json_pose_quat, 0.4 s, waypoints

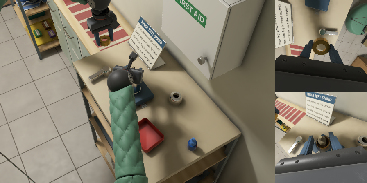R 754 252 156, 37 73 -57, 89 -45 0, 47. L 661 398 206, 0 0 -100, -95 -30 0, 48. Base. Camera 605 -571 1090, 12 60 -79, 98 -21 -1
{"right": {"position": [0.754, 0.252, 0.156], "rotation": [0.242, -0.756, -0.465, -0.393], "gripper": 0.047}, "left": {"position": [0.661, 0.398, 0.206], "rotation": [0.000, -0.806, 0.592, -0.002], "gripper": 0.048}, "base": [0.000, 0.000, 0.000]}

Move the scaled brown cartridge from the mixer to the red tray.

{"right": {"position": [0.754, 0.252, 0.157], "gripper": 0.007}, "left": {"position": [0.662, 0.398, 0.206], "gripper": 0.038}}
